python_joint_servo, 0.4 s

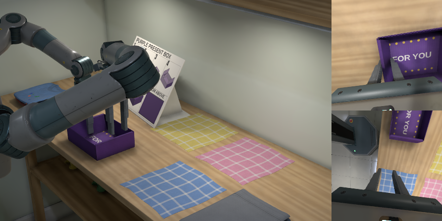R joints 140 52 -124 128 -61 80 -18, 434 -269 982, -2 0 -100, 99 -13 -2, 40. L joints 109 22 -115 108 -77 69 72, 551 67 827, 0 0 -100, -13 -99 0, 28. Torso joints 565. Base. Camera -564 -1524 1754, 64 65 -41, 71 -71 -3
right.servo_j([2.449, 0.902, -2.168, 2.238, -1.061, 1.390, -0.313])
right.gripper.move(0.040)
left.servo_j([1.909, 0.386, -2.003, 1.886, -1.350, 1.199, 1.258])
left.gripper.move(0.028)
torso.move(0.565)
base.move(0.000, 0.000, 0.000)

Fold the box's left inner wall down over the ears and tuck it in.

right.servo_j([2.448, 0.900, -2.168, 2.235, -1.060, 1.390, -0.315])
left.servo_j([1.904, 0.398, -2.012, 1.886, -1.359, 1.200, 1.246])
left.gripper.move(0.016)
